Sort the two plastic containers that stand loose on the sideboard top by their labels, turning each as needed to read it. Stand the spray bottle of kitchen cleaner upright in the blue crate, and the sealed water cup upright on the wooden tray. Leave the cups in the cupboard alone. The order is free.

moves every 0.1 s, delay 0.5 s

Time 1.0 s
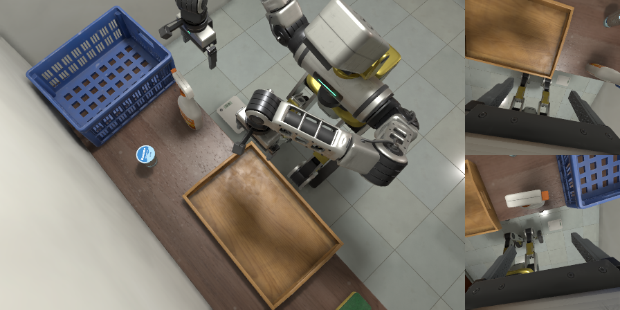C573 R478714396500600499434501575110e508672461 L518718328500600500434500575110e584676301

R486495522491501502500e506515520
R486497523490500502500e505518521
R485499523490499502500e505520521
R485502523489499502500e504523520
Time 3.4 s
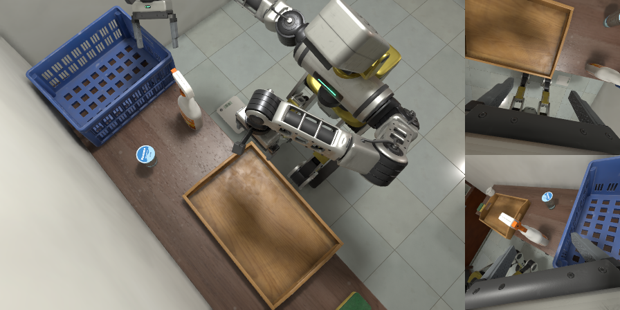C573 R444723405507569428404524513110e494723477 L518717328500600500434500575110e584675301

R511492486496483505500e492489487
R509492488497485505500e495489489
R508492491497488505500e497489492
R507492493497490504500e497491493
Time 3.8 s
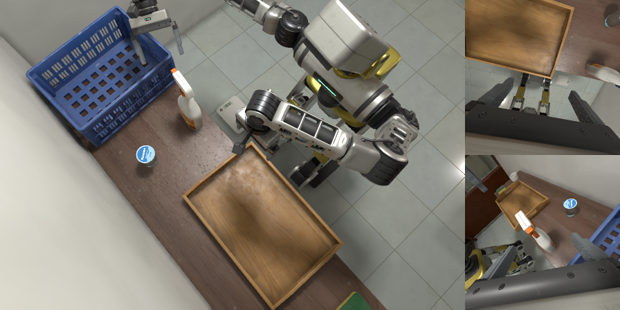C573 R450722394527565429404516478110e488720470 L518718328500600500434500575110e584675302

R506493494498491503500e497492493
R504495496499493503500e498492494
R503496497499495502500e499494496
R503496498499496502500e499496497
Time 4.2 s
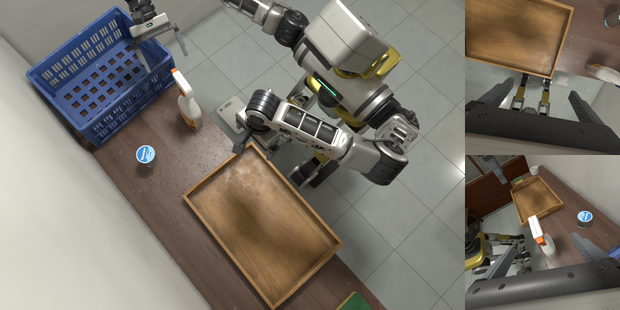C573 R454719389538564433410508457110e485716464 L518718328500600500434500575110e584675302

hold
hold
R500501499500500500460
R504505495500500500460
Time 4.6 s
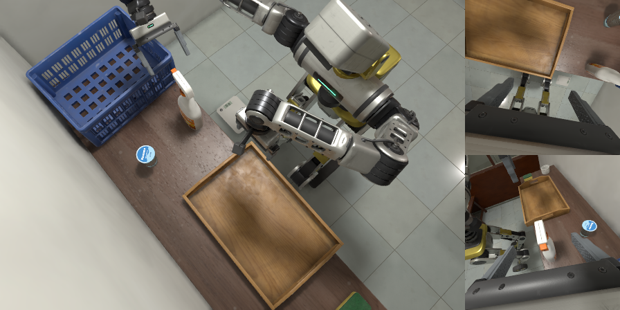C573 R457716387543564437417502445110e484712461 L518718328500600500434500575110e584675302

R508510490500500500469
R512516484
R515520479
R516521479
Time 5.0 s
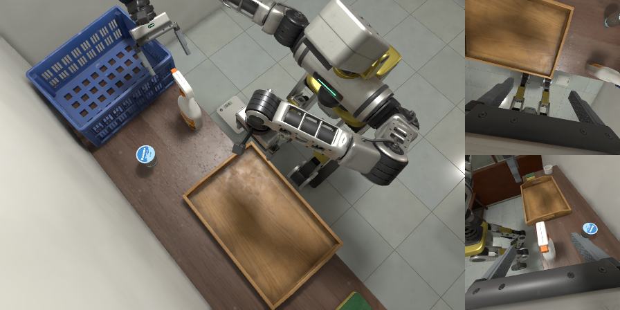C573 R458715386545565438419500442109e484711461 L518718328500600500434500575110e584675302

R514518482
R511514486
R508511490
R504506495
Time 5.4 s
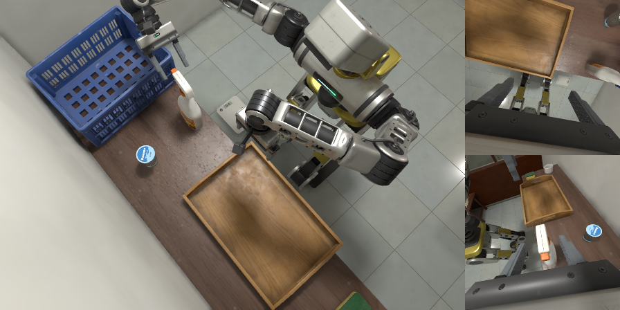C573 R462720381545565438419500441065e484713462 L518718328500600500434500575110e584675302

hold
hold
R500499500500500500460
R500499500500500500460
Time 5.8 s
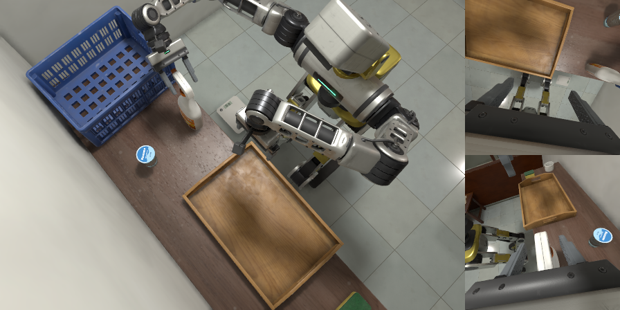C573 R468727373545565438419500441065e484715462 L518718328500600500434500575110e584675302

R500500500500500500460
R500500500500500500468
hold
hold
R501499500
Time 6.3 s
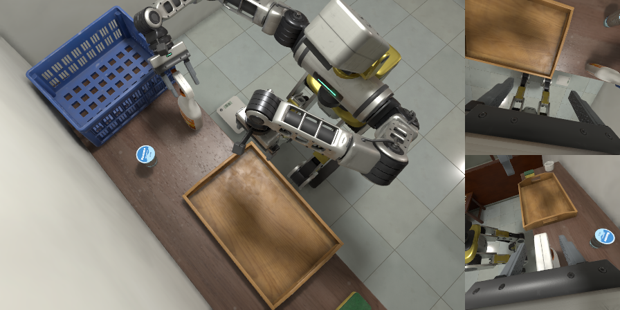C573 R468728373545565438419500442063e484715462 L518718328500600500434500575110e584675302

R501494500
R500487500
R500478500e498490494
R501475499e499489495
R500476500499500500500
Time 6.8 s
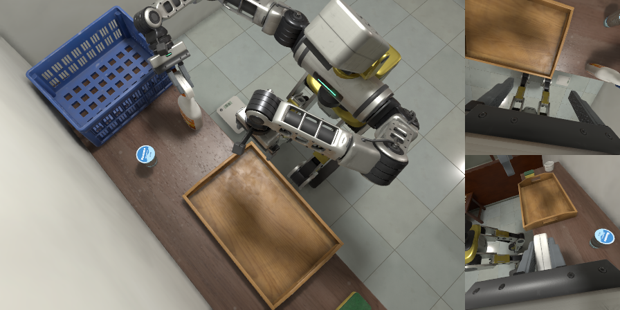C573 R468728373545565438419500442024e484715462 L518718328500600500434500575110e584675302

R500481501
R500489501
hold
R500498500
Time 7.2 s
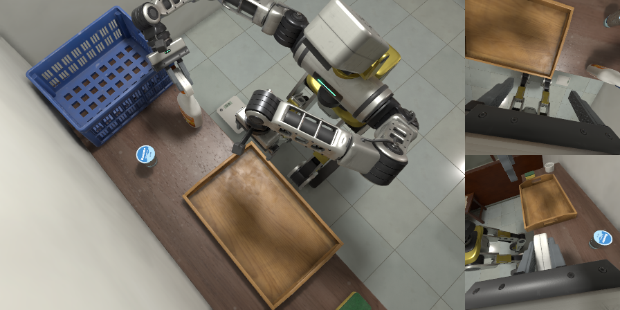C573 R468724373545565439419501441024e484713461 L518718328500600500434500575110e584675302

hold
R500496500
R500488500499503500500
R499477500499507500500
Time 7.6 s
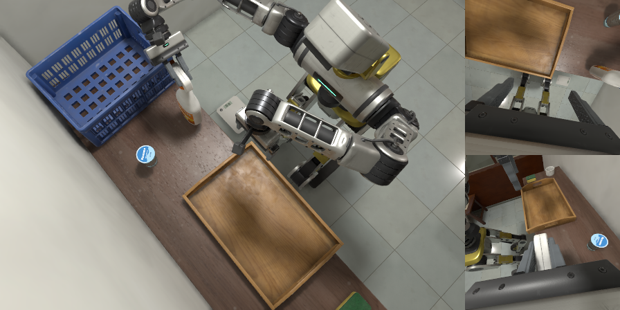C573 R468717373545565438419500441024e483711459 L518718328500600500434500575110e584675302

R499465500500511500500
R498455499500514500500
R498449498499516500500e504482497
R497447499498517500500e505479496
R494450501498517501500e505478494
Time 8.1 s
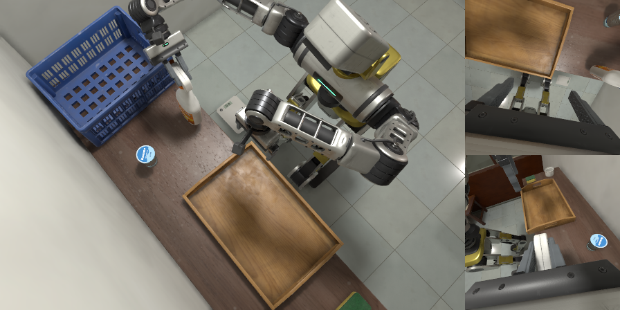C573 R468715372544564437418500443024e483711459 L518718328500600500434500575110e584675302

R489455503499518501500e505479493
R482466507499518500500e505484496
R476476511498518500500e505491501
R468488515499519500500e504495503
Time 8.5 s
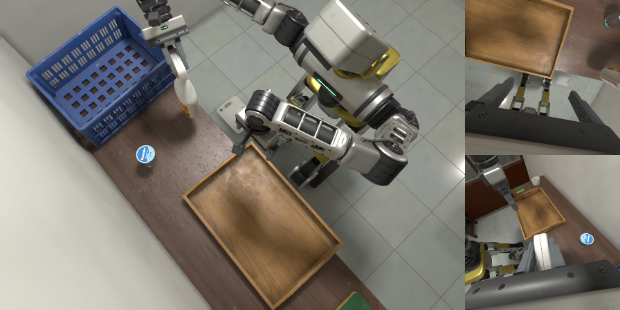C573 R467698372531565431408501460024e484705458 L518718328500600500434500575110e584675302

R464494518499518500500e503498504
R463498519500518500500e503500504
R463499520500518500500e502499503
R463498520500518500500e502499501
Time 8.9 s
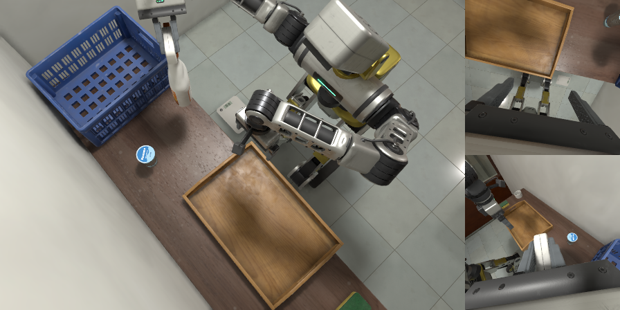C573 R463681373513565425402500482024e486695455 L518718328500600500434500575110e584675302

R463498521499519500500e501498500
R463498521499519500500e501497498
R463498520500518500500e500495495
R464498520500518500500e500494494
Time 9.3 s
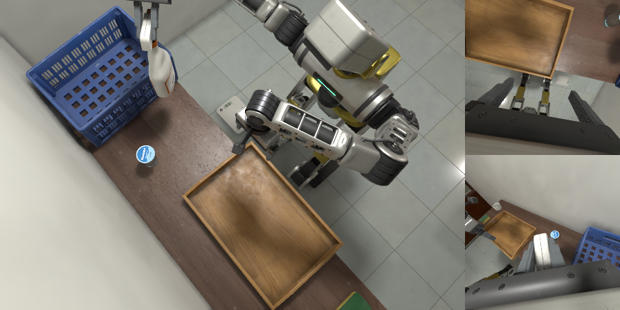C573 R447677381490564424401500514024e488694457 L518718328500600500434500575110e584675302

R464498521500518500500e501494493
R464499521500518500500e500494490
R465502520500518500500e499495490
R470513517500518500500e499504500
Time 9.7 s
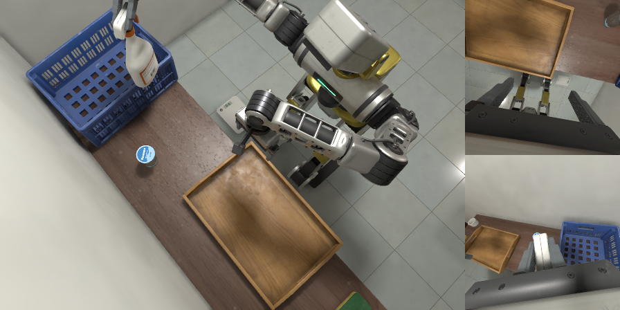C573 R430677389469564430409500541024e488693457 L518718328500600500434500575110e584676302

R476526515500518500500e498514511
R486540510500515500500e498523521
R494547505500512499500e501527524
R500550503500510499500e502527523
